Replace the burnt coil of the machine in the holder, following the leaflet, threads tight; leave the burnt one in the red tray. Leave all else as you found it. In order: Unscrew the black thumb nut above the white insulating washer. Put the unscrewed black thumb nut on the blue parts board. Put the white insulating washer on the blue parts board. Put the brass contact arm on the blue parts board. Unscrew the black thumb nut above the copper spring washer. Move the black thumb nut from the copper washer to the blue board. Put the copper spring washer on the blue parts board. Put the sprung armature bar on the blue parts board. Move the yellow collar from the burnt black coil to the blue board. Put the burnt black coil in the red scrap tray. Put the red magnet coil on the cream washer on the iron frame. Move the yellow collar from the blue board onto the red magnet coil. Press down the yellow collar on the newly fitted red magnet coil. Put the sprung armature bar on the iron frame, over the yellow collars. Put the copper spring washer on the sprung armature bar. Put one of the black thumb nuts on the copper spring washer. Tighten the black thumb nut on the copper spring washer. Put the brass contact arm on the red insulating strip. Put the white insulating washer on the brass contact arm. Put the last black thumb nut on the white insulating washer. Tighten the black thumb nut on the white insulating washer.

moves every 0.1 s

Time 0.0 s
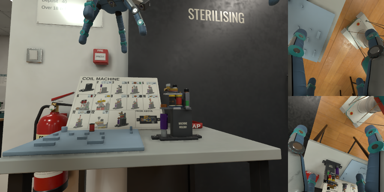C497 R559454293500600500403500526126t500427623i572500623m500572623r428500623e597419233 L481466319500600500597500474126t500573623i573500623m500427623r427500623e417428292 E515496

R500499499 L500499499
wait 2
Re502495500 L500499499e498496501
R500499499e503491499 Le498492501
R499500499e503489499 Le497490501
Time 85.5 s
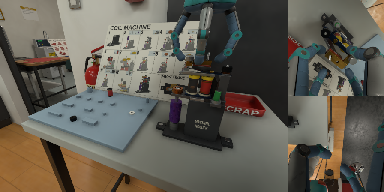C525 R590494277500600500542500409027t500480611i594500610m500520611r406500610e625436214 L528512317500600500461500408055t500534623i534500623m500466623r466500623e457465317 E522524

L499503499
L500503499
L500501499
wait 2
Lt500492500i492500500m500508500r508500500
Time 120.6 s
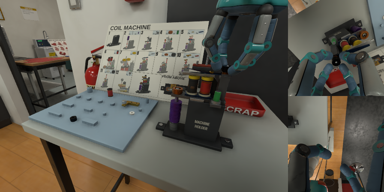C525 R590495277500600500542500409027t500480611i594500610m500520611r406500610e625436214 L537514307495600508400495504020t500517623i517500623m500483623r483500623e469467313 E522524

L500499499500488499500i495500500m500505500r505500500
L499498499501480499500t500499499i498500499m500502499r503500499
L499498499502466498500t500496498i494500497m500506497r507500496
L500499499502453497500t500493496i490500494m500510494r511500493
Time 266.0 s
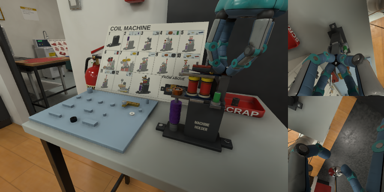C525 R587497278500600500575500434030t500479611i594500611m500522611r407500611e626440217 L537515307496600507491507401010t500511622i511500622m500488623r488500622e468464312 E522524

L499498499498553503500
L500498499498553503500
L499498499498553504500
L500498499498553504500
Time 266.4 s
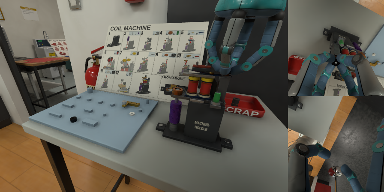C525 R587497278500600500575500434030t500479611i594500611m500522611r407500611e626440217 L537515307496600507429502430010t500511622i511500622m500488623r488500622e468465312 E522524

L500498499498554504500
L499498499498549503500
L500498499498531502500
hold
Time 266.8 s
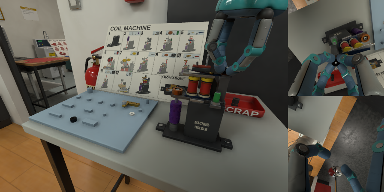C525 R587497278500600500575500434030t500479611i594500611m500522611r407500611e626440217 L537515307495600507400496499010t500511622i511500622m500488623r488500622e468466312 E522524

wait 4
L500497499
hold
hold
Lt500493497i490500495m500512494r510500495
L500497499501498500500t500498499i496500498m500504498r503500498
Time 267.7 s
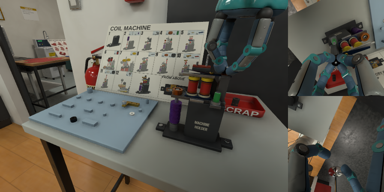C525 R587497278500600500575500434030t500479611i594500611m500522611r407500611e626440217 L537515307495600507400495500010t500512623i512500622m500488623r488500622e468466312 E522524

L500497499501496500500t500501500i501500500m500499500r499500500
L500496499500495499500t500502500i502500500m500498500r498500500
L500494499500494499500t500503500i503500500m500497500r497500500
L499493499501491499500m500497500r497500500
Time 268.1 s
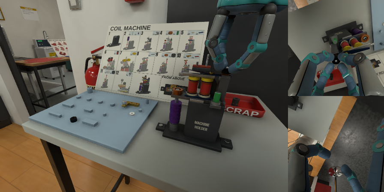C525 R587497278500600500575500434030t500479611i594500611m500522611r407500611e626440217 L537514307496600507400496493015t500514623i514500622m500486623r486500623e468465312 E522524

L499493499501486499500t500502499r498500500
L500493499501480499500t500502499i502500500m500498500r498500500
L500495499501467498500t500502500i502500501m500498500
L500497499502454497500i502500501
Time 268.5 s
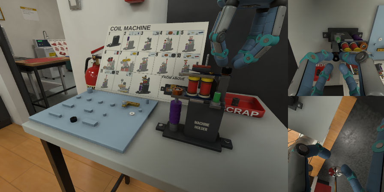C525 R587497278500600500575500434030t500479611i594500611m500522611r407500611e626440217 L537512307496600507412500452020t500517623i516500622m500483623r483500623e468463312 E522524

L499498500502448497500r499500501
L499499499502447497500
L499499499502447496500
L500499499503447496500i501500500
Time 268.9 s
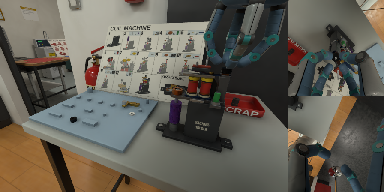C525 R587497278500600500575500434030t500479611i594500611m500522611r407500611e626440217 L537512307496600507474506404021t500518623i517500623m500482623r482500623e468462312 E522524

L500499499503447497500
L500499499502448497500
L499498499502447496500
L499498499502447496500
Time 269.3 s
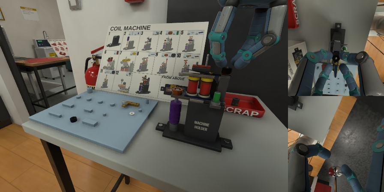C525 R587497278500600500575500434030t500479611i594500611m500522611r407500611e626440217 L537511307496600507551508414022t500518623i518500623m500482623r482500623e468461312 E522524

L499499499503447497500
L500499499503447497500
L500498499502447496500
L499498500502447496500
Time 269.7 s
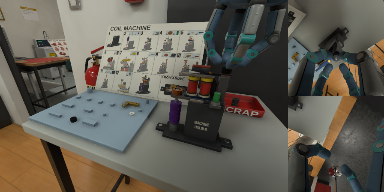C525 R587497278500600500575500434030t500479611i594500611m500522611r407500611e626440217 L537511307496600507597506477022t500518623i518500623m500482623r482500623e468459311 E522524

L499499499502448497500
L500499499503447497500
L500499499503446497500
L500499499502447496500
